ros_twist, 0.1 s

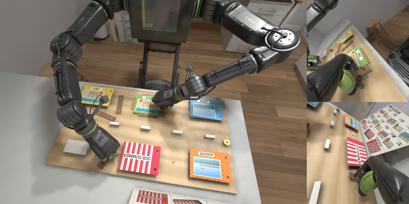R 628 -107 30, 0 0 -100, 50 87 0, 0, tips 21 44 80, 18 48 125, 6 43 74, -10 40 66, -22 39 60. L 395 62 19, -4 -1 -100, 0 100 -1, 10, tips 18 -29 107, 18 -64 108, 6 -45 63, -10 -43 56, -22 -42 51. Base. Camera 777 59 636, -54 -6 -84, -14 99 2

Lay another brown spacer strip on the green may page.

right_twist: {linear: {x: 0.000, y: 0.000, z: 0.000}, angular: {x: 0.00, y: 0.00, z: 0.00}}
right_gripper: {position: 0.000}
right_thumb: {thumb_x: 0.000, thumb_y: 0.000, thumb_z: 0.000}
right_index: {index_x: 0.000, index_y: 0.000, index_z: 0.000}
right_middle: {middle_x: 0.000, middle_y: 0.000, middle_z: 0.000}
right_ring: {ring_x: 0.000, ring_y: 0.000, ring_z: 0.000}
right_little: {little_x: 0.000, little_y: 0.000, little_z: 0.000}
left_twist: {linear: {x: 0.000, y: 0.001, z: 0.007}, angular: {x: 0.00, y: 0.00, z: 0.00}}
left_gripper: {position: 0.012}
left_thumb: {thumb_x: 0.000, thumb_y: 0.025, thumb_z: 0.005}
left_index: {index_x: 0.001, index_y: -0.021, index_z: 0.005}
left_middle: {middle_x: 0.000, middle_y: 0.000, middle_z: 0.000}
left_ring: {ring_x: 0.000, ring_y: 0.000, ring_z: 0.000}
left_little: {little_x: 0.000, little_y: 0.000, little_z: 0.000}
cmd_vel: {linear: {x: 0.000, y: 0.000}, angular: {z: 0.00}}
